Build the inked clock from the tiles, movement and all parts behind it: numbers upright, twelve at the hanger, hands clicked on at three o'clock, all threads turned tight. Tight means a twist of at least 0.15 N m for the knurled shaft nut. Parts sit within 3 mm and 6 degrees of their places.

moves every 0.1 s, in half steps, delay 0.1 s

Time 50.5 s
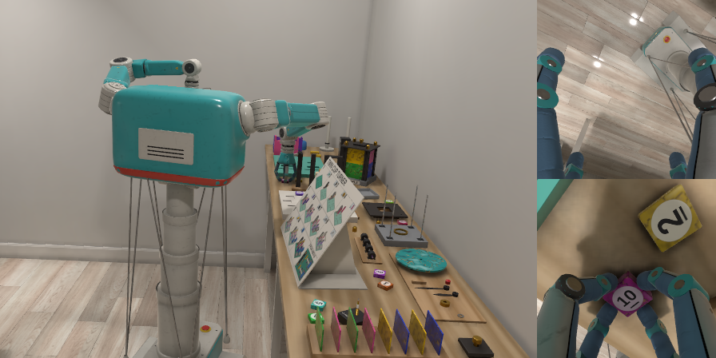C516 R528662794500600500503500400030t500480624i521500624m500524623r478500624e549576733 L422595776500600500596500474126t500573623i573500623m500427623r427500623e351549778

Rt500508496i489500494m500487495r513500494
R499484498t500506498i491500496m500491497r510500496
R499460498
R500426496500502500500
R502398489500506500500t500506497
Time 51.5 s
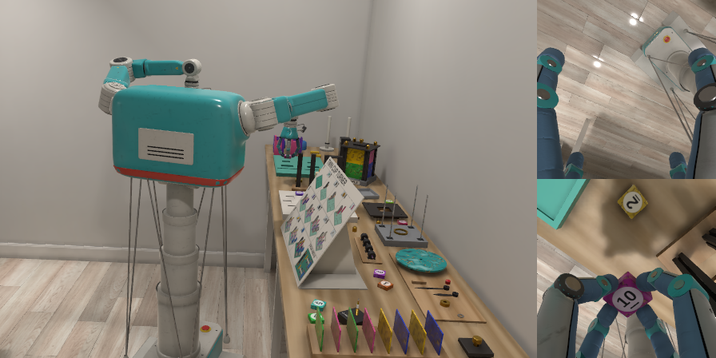C516 R530625788500600500490500401028t500481623i521500623m500522623r480500623e558553722 L422595776500600500596500474126t500573623i573500623m500427623r427500623e351549778

R517396443500538500500t500508496i488500494m500488495r513500494
R527424424500552500500i487500494m500487494r514500494
R542464406498568501500
R554496397498578501500m500487495e542482399
R563510400500582500500m500488495
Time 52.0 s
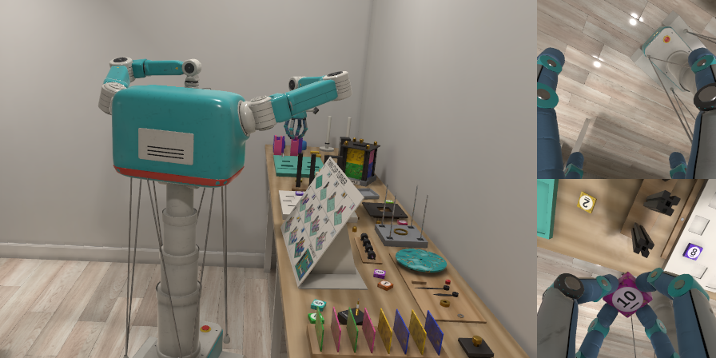C516 R537606769500600500445500417027t500481622i520500623m500522622r480500623e568543700 L422595776500600500596500474126t500573623i573500623m500427623r427500623e351549778

R566530412500576500500
R561560429498566501500
R557586445498556501500
R554598455500548500500
R554600461500544500500
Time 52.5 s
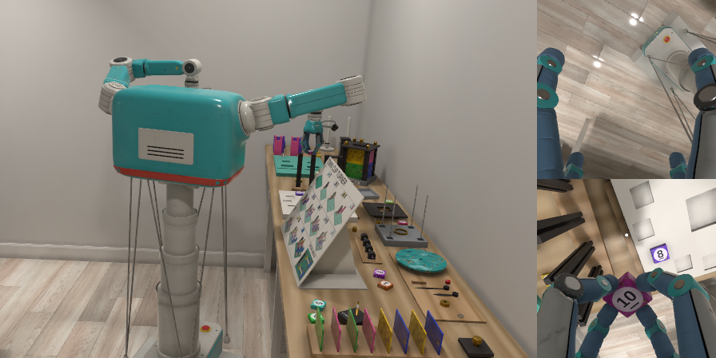C516 R554622749500600500406500465027t500481622i520500623m500522623r480500623e574547682 L422595776500600500596500474126t500573623i573500623m500427623r427500623e351549778

R555598463500542500500
R547588470500536500500
R531568480500524500500
R516542490500512500500
R506516493
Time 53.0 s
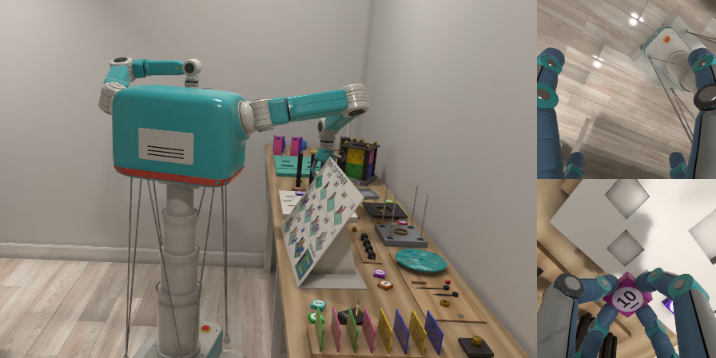C516 R565644741500600500400500494027t500481622i520500623m500522623r480500623e575553680 L422595776500600500596500474126t500573623i573500623m500427623r427500623e351549778

R501502497
hold
hold
hold
hold
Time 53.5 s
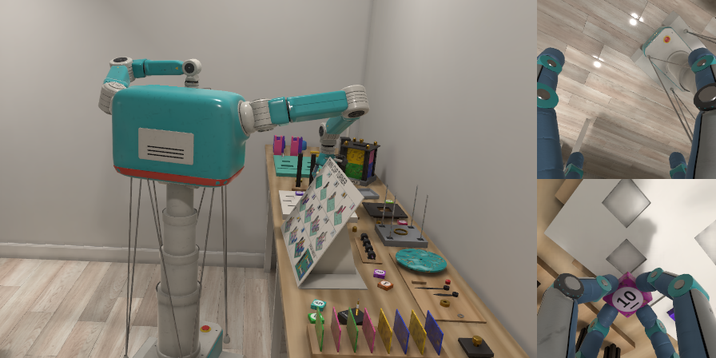C516 R566647741500600500400500496027t500481622i520500623m500522623r480500623e575554681 L422595776500600500596500474126t500573623i573500623m500427623r427500623e351549778

R497496499
hold
hold
hold
R510514492e500498500
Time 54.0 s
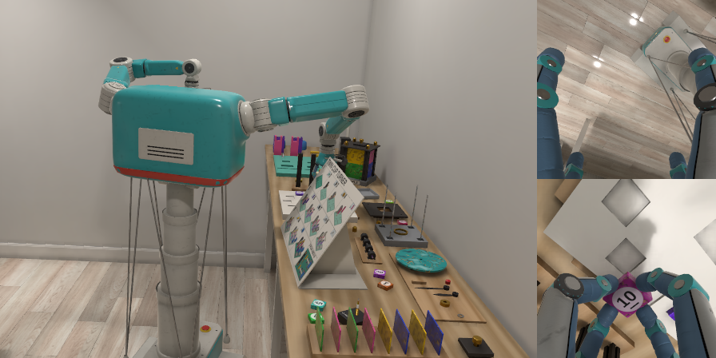C516 R566646741500600500400500496027t500481622i520500623m500522623r480500623e575554681 L422595776500600500596500474126t500573623i573500623m500427623r427500623e351549778

R518530485503502501500e500502500
R519536487
R514536491
R506530493
R501520497
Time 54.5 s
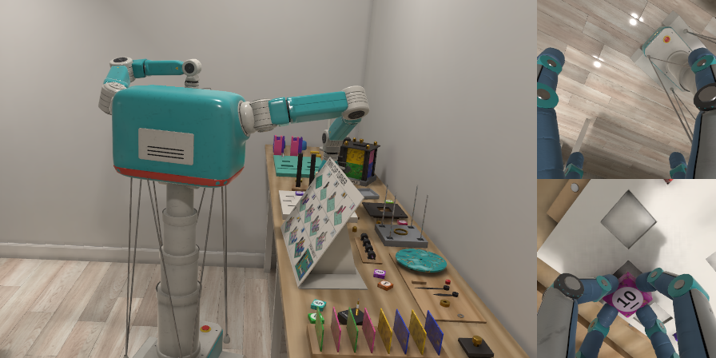C516 R569654738500600501400500497027t500481622i520500623m500522623r480500623e575555682 L422595776500600500596500474126t500573623i573500623m500427623r427500623e351549778

hold
R499500498
hold
hold
Rt500504499i494500498m500493498r507500498
Rt500501500i499500500m500499500r501500500
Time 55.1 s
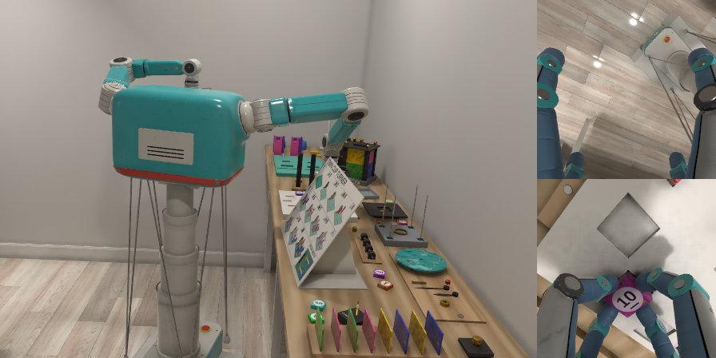C516 R569657738500600501400500497028t500481623i521500623m500522623r479500623e576556683 L422595776500600500596500474126t500573623i573500623m500427623r427500623e351549778

Rt500498500i502500500m500501500r499500500
Rt500497500i503500500m500503500r497500500
Rt500496500i504500500m500504500r496500500
Rt500494500i506500500m500506500r494500500
Rt500493500i506500500m500506500r493500500
Rt500493500i507500501m500506500r493500500
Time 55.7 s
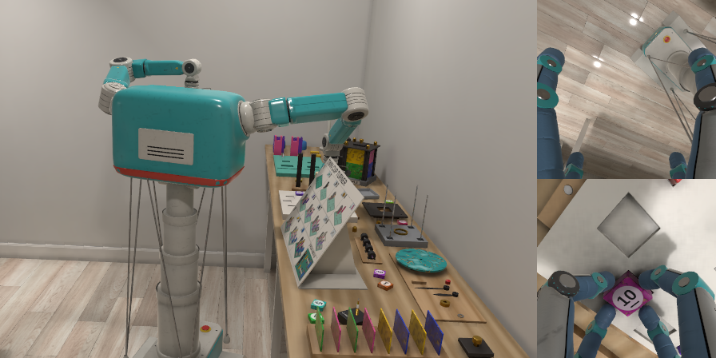C516 R569657738500600501400500497037t500476623i525500622m500526623r475500623e576556682 L422595776500600500596500474126t500573623i573500623m500427623r427500623e351549778

Rt500495500m500505500
Rt500496500i505500501r497500500
R499486498t500500501i500500501m500499500r502500499
R500460500t500505499i494500499m500492498r509500498
R498426505t500510497i487500496m500486496r514500496
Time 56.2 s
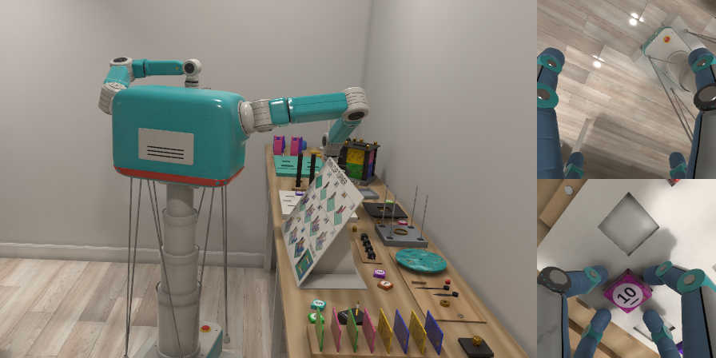C516 R569655738500600500400500497048t500470623i529500623m500531623r471500623e576556682 L422595776500600500596500474126t500573623i573500623m500427623r427500623e351549778

R494396513t500510497i487500495m500486496r513500496
R489380523t500498501i504500501m500502502r496500502
R486378533500502500500m500507503
R482382543
R477388553498504501500r495500501
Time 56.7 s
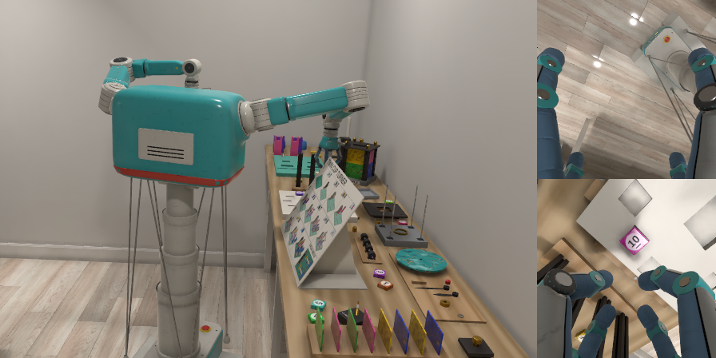C516 R567627744500600501400500498038t500474622i525500622m500525622r476500623e574549676 L422595776500600500596500474126t500573623i573500623m500427623r427500623e351549778

R471408570498506501500e488478560
R462436588500506500500e482482585
R457464603499506498500e474490603
R454486613500508500500
R455502615500508500500
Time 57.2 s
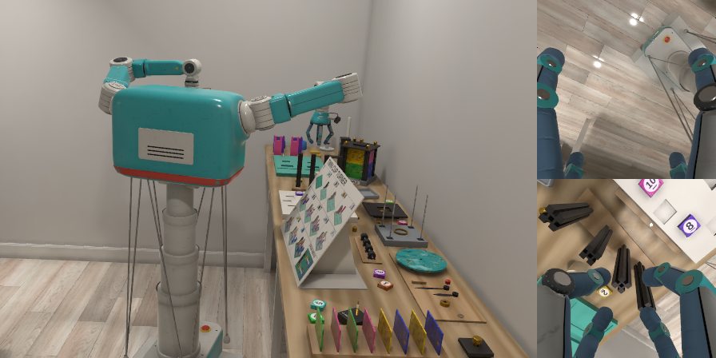C516 R557609771500600500400500504042t500472623i527500623m500527623r472500623e568544700 L422595776500600500596500474126t500573623i573500623m500427623r427500623e351549778

R454512613500508500500
R459538598500508500500
R469576573502506499500
R480604554502504499500
R482612545502504499500
